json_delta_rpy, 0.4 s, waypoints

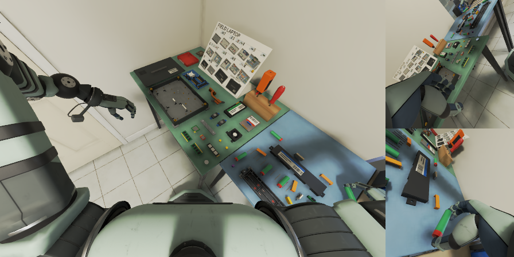R 159 -628 43, 12 -1 -99, 99 -6 12, 55, tips 13 5 105, 20 77 106, 5 67 105, -8 36 47. L 445 273 180, 0 0 -100, -34 94 0, 30, tips 12 -18 104, 18 -61 105, 3 -61 105, -10 -61 102. Base. Head 0 58. Camera 121 -2 607, 53 0 -85, 0 -100 0

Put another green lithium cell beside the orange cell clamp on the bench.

{"right": {"position": {"x": 0.4, "y": 0.1, "z": -22.4}, "rotation": {"roll": -0.2, "pitch": -0.3, "yaw": 0.1}, "grip": 0.49, "thumb": {"thumb_x": 0.3, "thumb_y": 10.2, "thumb_z": -0.1}, "index": {"index_x": -0.9, "index_y": -9.4, "index_z": -0.2}, "middle": {"middle_x": 0.1, "middle_y": -0.3, "middle_z": 0.0}, "ring": {"ring_x": 0.0, "ring_y": -0.9, "ring_z": 0.8}}, "left": {"position": {"x": 0.4, "y": 0.2, "z": -0.2}, "rotation": {"roll": -0.2, "pitch": 0.0, "yaw": 0.0}, "grip": 0.38, "thumb": {"thumb_x": 0.1, "thumb_y": 0.1, "thumb_z": 0.0}, "ring": {"ring_x": 0.0, "ring_y": 0.1, "ring_z": 0.0}}}
